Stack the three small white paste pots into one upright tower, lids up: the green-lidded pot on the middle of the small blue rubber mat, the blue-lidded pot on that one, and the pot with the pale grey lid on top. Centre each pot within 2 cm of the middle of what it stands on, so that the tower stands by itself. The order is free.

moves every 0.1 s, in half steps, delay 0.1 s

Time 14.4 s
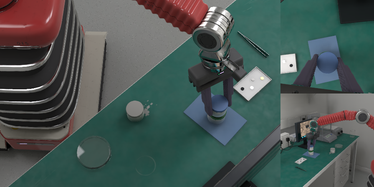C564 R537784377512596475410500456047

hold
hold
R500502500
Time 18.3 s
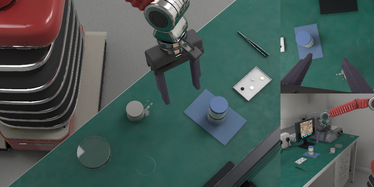C564 R506768381513596475410500456077

R404520514
R405528515
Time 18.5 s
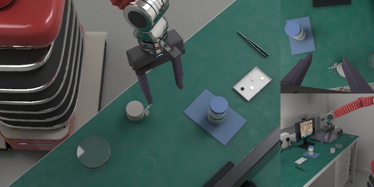C564 R495770382513596475410500456077

R414534514
R432540511
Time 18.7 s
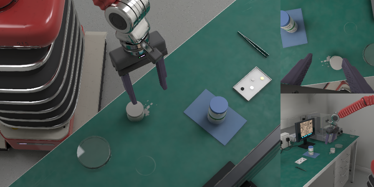C564 R486774384513596475410500456077

R450540508
R469534505
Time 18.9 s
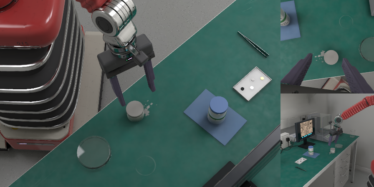C564 R480778384513596475410500456077

R487524502
R498512501
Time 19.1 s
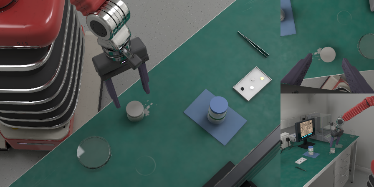C564 R478782385512596475410500456077

hold
hold
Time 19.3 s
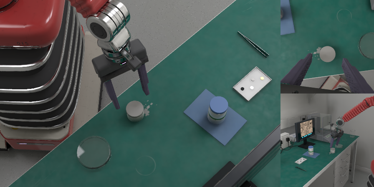C564 R478782385512596475410500456077

hold
R501510496
R504524493
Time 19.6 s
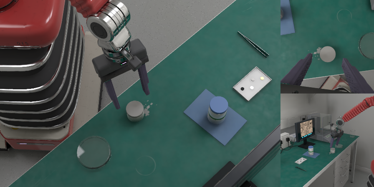C564 R479782384512596475410500456077

R505540489
R506550487
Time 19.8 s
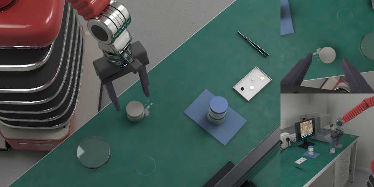C564 R479786383512596475410500456077

R506548487
R505540489500500500466
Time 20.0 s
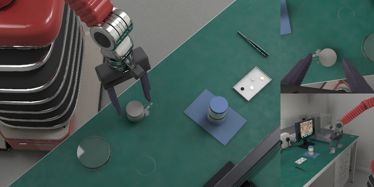C564 R480792382512596475410500456077

R502526492
R501514496
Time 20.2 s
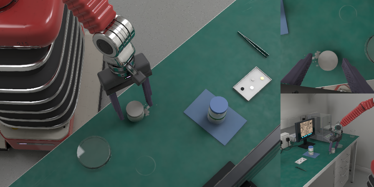C564 R480796381512596475410500456077

R501506498
hold
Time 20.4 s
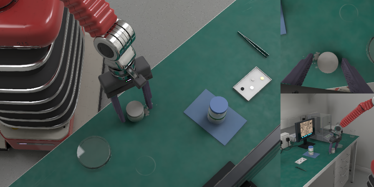C564 R480797381512596475410500456065

hold
hold
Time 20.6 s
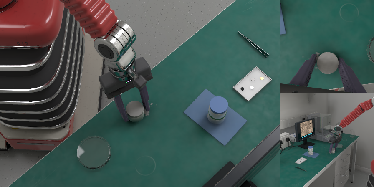C564 R480798380512596475410500456048

hold
hold
R502482501500500500495
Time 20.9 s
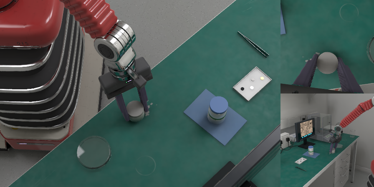C564 R480798380512596475410500456048

R504462501
R519440500
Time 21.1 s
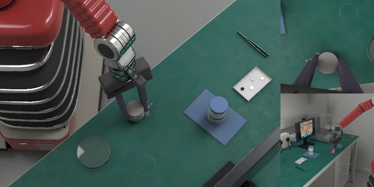C564 R481795380512596475410500456048

R539426497
R560424495
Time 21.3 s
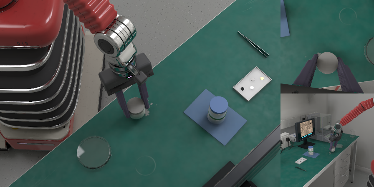C564 R483788380512596475410500456048

R579434495
R590446494
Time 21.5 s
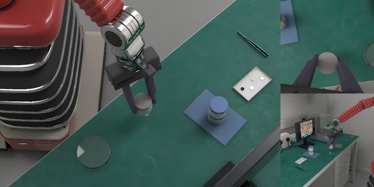C564 R491781380512596475410500456047

R596454494
R599464492
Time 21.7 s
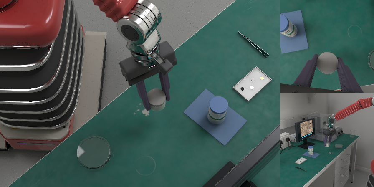C564 R501775379511596475410500456047

R603472492
R603480492
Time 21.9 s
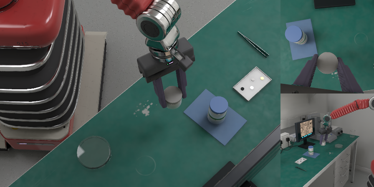C564 R511772379511596476410499456047

R601486491
R588496491
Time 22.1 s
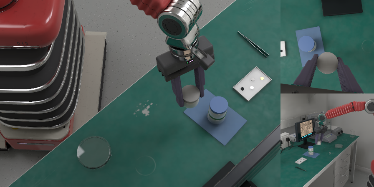C564 R522770378511596476410499456047

R573504495
R547510496
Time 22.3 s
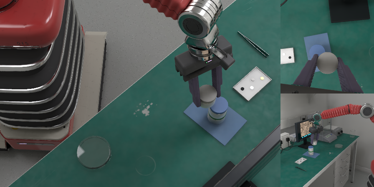C564 R531771377511596476410499456047

R526512497
R509508499
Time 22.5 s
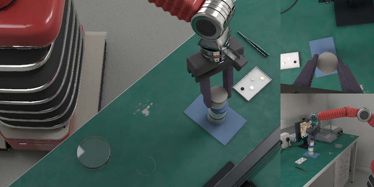C564 R536772377512596475410500456047

hold
hold
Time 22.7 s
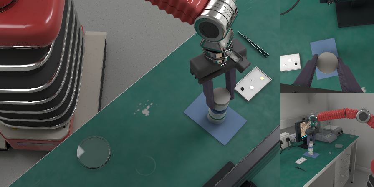C564 R537773377512596475410500456047

R500496500
hold
R500502500
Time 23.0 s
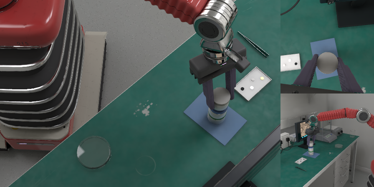C564 R537773377512596475410500456047

R500506500
R500508500
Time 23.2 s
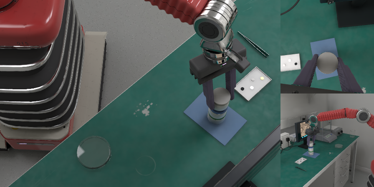C564 R537774377512596475410500456047

R500508500
R500508500
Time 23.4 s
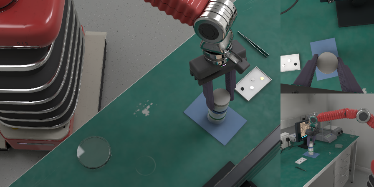C564 R537775377512596475410500456047

hold
hold
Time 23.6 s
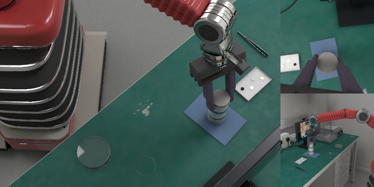C564 R537776377512596475410500456047

hold
R499500502
R499502502
R500498500
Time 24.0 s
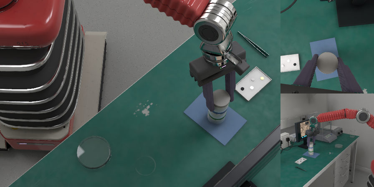C564 R537776377512596475410500456047

hold
hold
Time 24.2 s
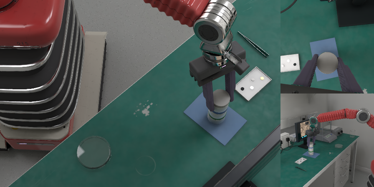C564 R537776377512596475410500456047

hold
hold
hold
R500498500500500500514
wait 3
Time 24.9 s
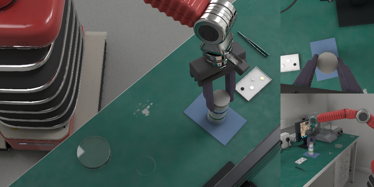C564 R537776377512596475410500456047

hold
hold
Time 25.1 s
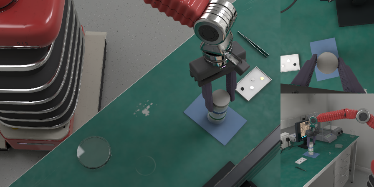C564 R537776377512596475410500456061

R499496502500500500539
R499484502
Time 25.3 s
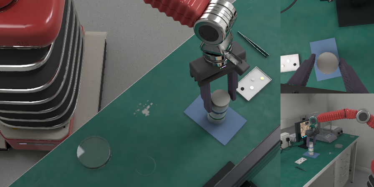C564 R537776377512596475410500456070

R499466502
R500438500
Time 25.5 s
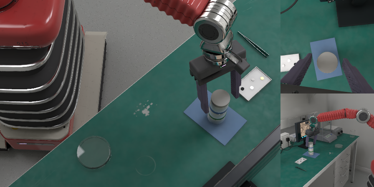C564 R536773377512596475410500456088

R498414501
R482404511
